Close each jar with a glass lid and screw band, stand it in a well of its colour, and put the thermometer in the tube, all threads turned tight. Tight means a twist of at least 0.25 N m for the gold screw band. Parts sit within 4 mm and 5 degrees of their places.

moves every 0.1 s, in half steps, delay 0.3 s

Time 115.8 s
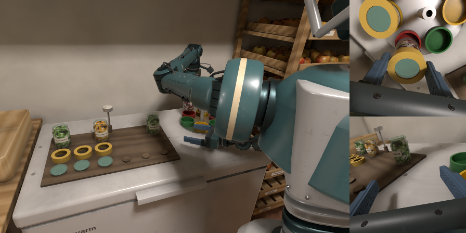C526 R520614443410510542543500590108e635586390 L521597498500600500453500412061e495554429

L501520498
L500514500
L500510500
hold
L500500500500500500511
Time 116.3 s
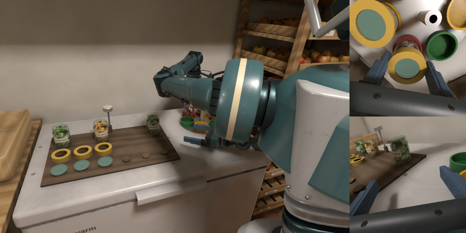C526 R520614443410510542543500590108e635586390 L522605497499600500453500412061e495557428

hold
hold
hold
L500498500
L500484500
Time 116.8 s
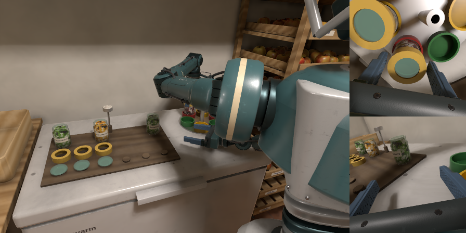C526 R520614443410510542543500590108e635586390 L522606497499600500453500412072e495558428

L499468497
L489454490500496500500
L476452477500492500497
L455468459501488498500
L437488439500484500500
L427500430498480499500e417492434
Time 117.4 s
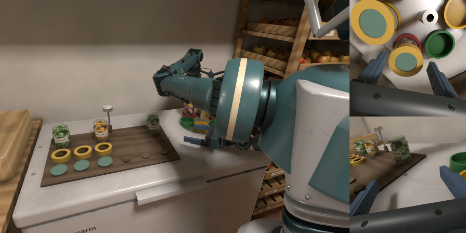C526 R520614443410510542543500590108e635586390 L521600496499600500454500411072e494556428

L426504427498478499500e419480429
L426506429498478499500e427478425
L426506427498478499500
L424504426498480499500
L426506429500480500500
